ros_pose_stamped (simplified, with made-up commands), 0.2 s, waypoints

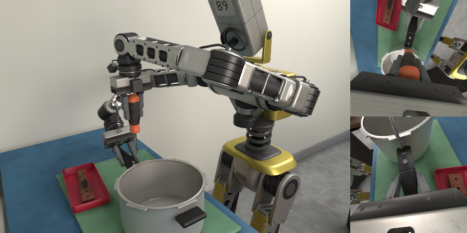R 461 -124 122, -3 74 -67, 100 3 0, 40. L 457 -51 316, 1 0 -100, -100 -6 -1, 35. Base. Camera 766 728 611, -47 -81 -35, -86 52 -3
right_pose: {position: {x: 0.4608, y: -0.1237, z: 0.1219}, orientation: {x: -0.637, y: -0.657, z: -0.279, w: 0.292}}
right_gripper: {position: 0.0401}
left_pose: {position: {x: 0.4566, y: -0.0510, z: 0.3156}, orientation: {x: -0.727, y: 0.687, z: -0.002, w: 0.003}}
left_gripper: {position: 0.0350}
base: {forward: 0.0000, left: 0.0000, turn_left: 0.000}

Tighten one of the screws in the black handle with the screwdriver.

right_pose: {position: {x: 0.4608, y: -0.1236, z: 0.1217}, orientation: {x: -0.635, y: -0.656, z: -0.281, w: 0.294}}
right_gripper: {position: 0.0301}
left_pose: {position: {x: 0.4569, y: -0.0512, z: 0.3136}, orientation: {x: -0.539, y: 0.842, z: -0.003, w: 0.002}}
left_gripper: {position: 0.0251}
